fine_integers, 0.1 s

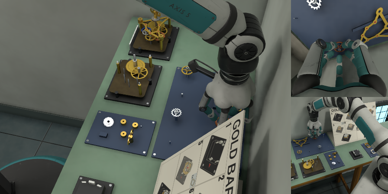R 702 -219 52, 0 0 -100, 94 -34 0, 32, tips 0 -24 147, 23 -7 147, 14 19 147, -14 19 147, -23 -7 147. Base. Camera 421 -609 711, 14 61 -78, 95 -30 -6
70156,-21867,5241,-25699,-18025,0,3164,0,-2355,14655,2254,-723,14677,1437,1944,14694,-1410,1909,14695,-2276,-727,14701,0,0,0

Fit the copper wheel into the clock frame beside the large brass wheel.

70182,-21861,4544,-25705,-18029,-12,2218,0,-1854,14653,1751,-522,14674,1086,1493,14693,-1060,1461,14693,-1677,-527,14700,-21,-1,0
